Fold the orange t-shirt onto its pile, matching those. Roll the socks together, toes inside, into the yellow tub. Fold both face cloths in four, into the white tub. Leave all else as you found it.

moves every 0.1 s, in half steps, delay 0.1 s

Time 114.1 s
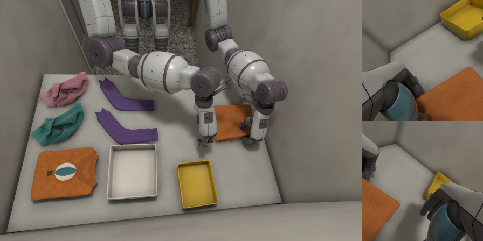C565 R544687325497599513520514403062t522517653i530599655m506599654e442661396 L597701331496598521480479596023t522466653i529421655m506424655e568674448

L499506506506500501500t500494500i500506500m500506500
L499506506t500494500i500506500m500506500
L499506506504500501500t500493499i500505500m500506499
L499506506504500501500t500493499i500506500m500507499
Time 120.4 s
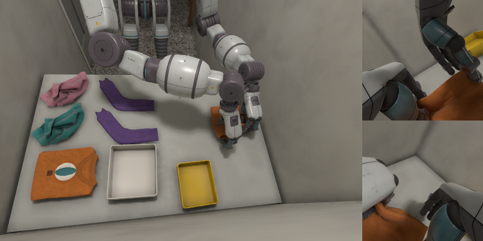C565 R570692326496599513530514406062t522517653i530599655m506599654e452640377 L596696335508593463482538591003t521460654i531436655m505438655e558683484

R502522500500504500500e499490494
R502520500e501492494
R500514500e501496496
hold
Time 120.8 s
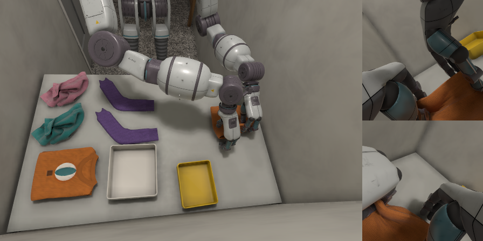C565 R570696326496599513528514405062t522517653i530599655m506599654e453638376 L596696335508593463482538591003t521460654i531436655m505438655e558683484

hold
hold
hold
R502506500e499494496
R502510500e499490492
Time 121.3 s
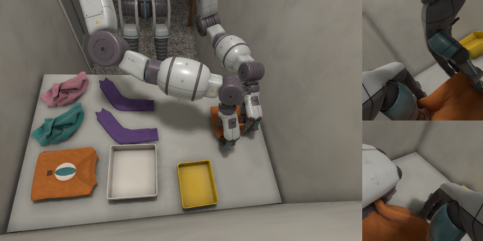C565 R570696326496599513528514405062t522517653i530599655m506599654e453638376 L596696335508593463482538591003t521460654i531436655m505438655e558683484

R500514500e497488491
R498514500e497488491
R500512500e497486491
R500512500e497488491
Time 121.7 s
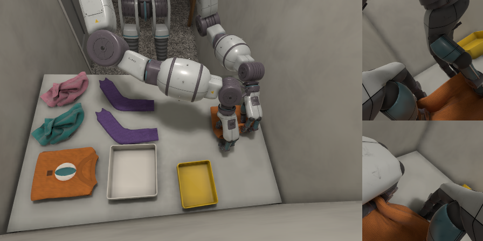C565 R570699326496599513528514405062t522517653i530599655m506599654e452635374 L596696335508593463482538591003t521460654i531436655m505438655e558683484

Re499492494
hold
hold
hold
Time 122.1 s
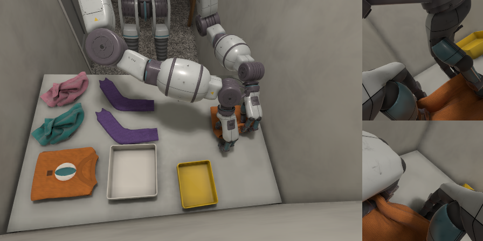C565 R570700326496599513528514405062t522517653i530599655m506599654e452633373 L596696335508593463482538591003t521460654i531436655m505438655e558683484

R500506500e499496496
Re499490492
Ri500501500
R498506498
hold
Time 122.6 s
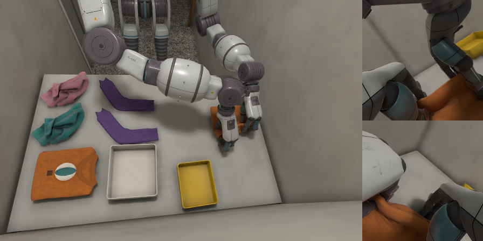C565 R570700326496599513528513405062t522517653i530599654m506599654e452632371 L596696335508593463482538591003t521460654i531436655m505438655e558683484

R498506500i500502500
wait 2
Rt500502501i500500501m500499500e501492496
R498506502504500501500t500505500i500496500m500495500e501486492
R497506504t500505500i500495500e501482490
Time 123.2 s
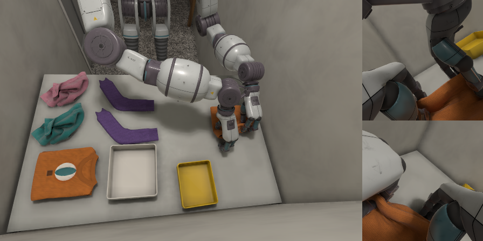C565 R570700326496599513528513405061t521517653i530599654m506599654e452632371 L596696335508593463482538591003t521460654i531436655m505438655e558683484

R497508506506500503500t500505500m500495500e501484490
Rt500504500i500495500m500495500e504484488
R497508506t500504500m500495500e504484488
R497508506504500503500t500504500i500496500m500495500e501482490
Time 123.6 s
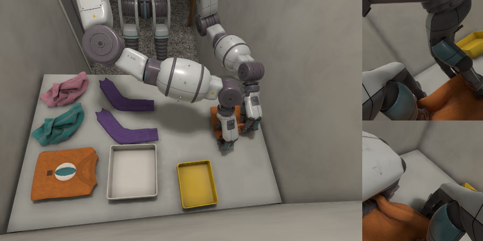C565 R570700326496599514528515405051t522523653i530595654m506592654e452628369 L596696335508593463482538591003t521460654i531436655m505438655e558683484

R497508506506500503500t500504500i500496500m500495500e503484492
R497508504506500503500t500504500i500496500m500495500e503490494
R497508506506500503500t500504500i500496500m500495500
R497508506506500503500t500505500i500496500m500495500
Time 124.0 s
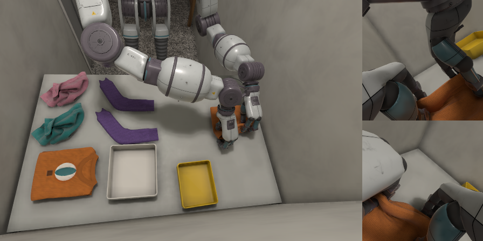C565 R570700327495599516528517405041t522527653i529591654m506586654e452625367 L596696335508593463482538591003t521460654i531436655m505438655e558683484

R497508506t500505500m500495500
R497508506506500503500t500505500i500497501m500495500
R497508506t500505500i500497501m500495500
R497508506506500503500t500505500i500496500m500495500
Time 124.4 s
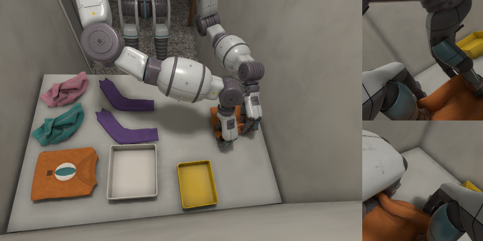C565 R570700328495598518528519406031t522532654i529587654m506579655e452625367 L596696335508593463482538591003t521460654i531436655m505438655e558683484

R497510508t499505500i500494500m500495500
Rt499505500m500495500
R497508506504500501500t500506500i500496501m500495500
R497508506506500503500t500506500i501495500m500495500
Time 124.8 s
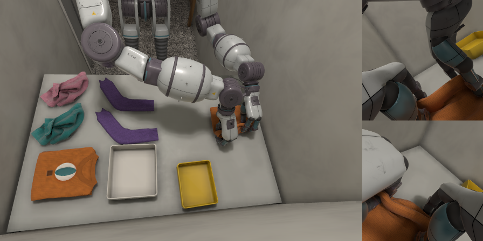C565 R569700329494598520528520406019t521537654i529581654m506573655e452625367 L596696335508593463482538591003t521460654i531436655m505438655e558683484

R497510506506500503500t500507500i501494500m500494500
R497508506t500507499i500494500m500494500
R497508506504500501500t500508499i500495500m500494499
Rt500503499i500494500m500493499
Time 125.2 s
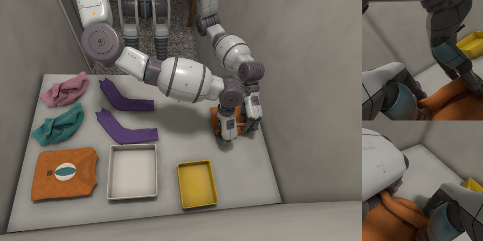C565 R569700330494597522528523407008t522542654i530574655m506567655e452625367 L596696335508593463482538591003t521460654i531436655m505438655e558683484

R498508502502500502500i500494500m500498499
Ri500494500
Ri500493500
Ri500492499
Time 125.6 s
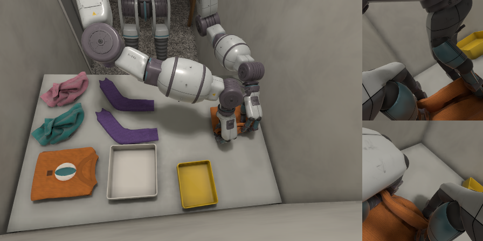C565 R569701330493597523527524407006t522541654i530569655m505565655e452625367 L596696335508593463482538591003t521460654i531436655m505438655e558683484

Rt500509498i500494498m501497499
Rt501520494i499488495m501493497
Rt503530489i499483492m501490495
Rt503533488i498481491m501489495
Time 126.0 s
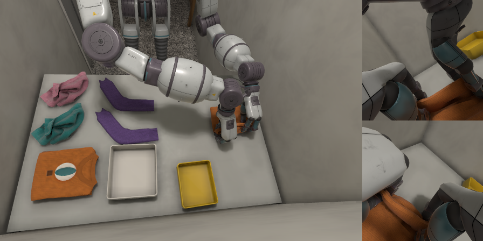C565 R569701330493597523527524407004t521541654i530566655m506565655e452625367 L596696335508593463482538591003t521460654i531436655m505438655e558683484

hold
hold
Ri504481492
Rm500489494
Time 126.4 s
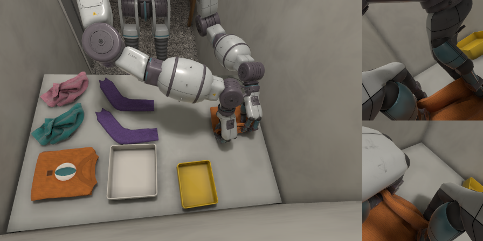C565 R569701331493597523527524407002t520542654i525565655m507565655e453625367 L596696335508593463482538591003t521460654i531436655m505438655e558683484

R498502502498500500500 L500498500
R499496506496500499500 L500494502
R499488508494500499500 L499490506
R497480510492500497500 L499486508498500500500
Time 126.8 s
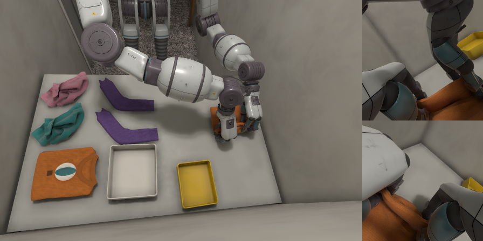C565 R569700331493597522527523407002t522543654i531565655m506565655e452625367 L596695335508593463482538591003t521460654i531436655m505438655e558683484

R496472512490500497500 L499480510496500499500
R496466514490500497500 L498478512
R498464516488500496500e483486489 L498476514496500499500
R496464514488500496500 L500476514
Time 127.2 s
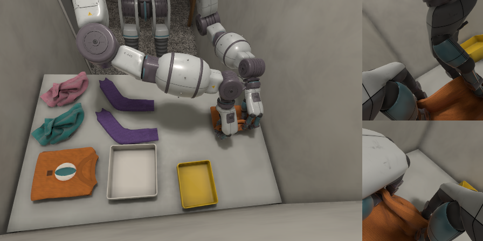C565 R568695333496599516528517405002t522543654i531565655m506565655e448625366 L596692337508592461482539590003t521460654i531436655m505438655e558683486

R496466514490500499500 L500478514496500499500
R498470514492500499500 L498480512
R499476510492500499500 L499486510
R499482508494500499500 L499488506
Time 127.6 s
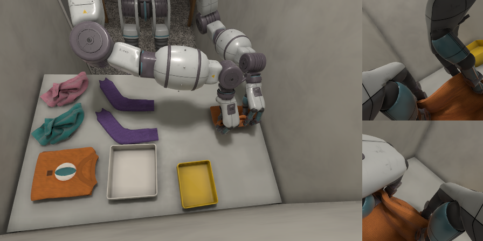C565 R568688335498600508528509404002t522543654i531565655m506565655e445622364 L596687340508591459482542589003t521460654i531436655m505438655e558683489

R497490504496500499500 L499492504498500500500
R500496502
hold
hold
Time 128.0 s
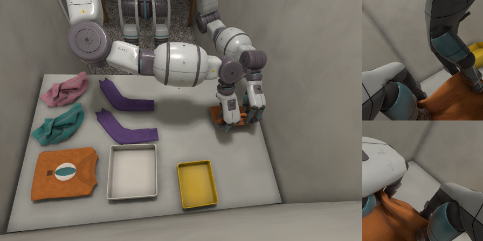C565 R567685336498600505528505404002t522543654i531565655m506565655e444622363 L595685341508591458482542589003t521460654i531436655m505438655e558683490

hold
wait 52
R499494506 L499494504
R497486510498498500500 L499486510
R496480514496498497500 L500482514498500498500
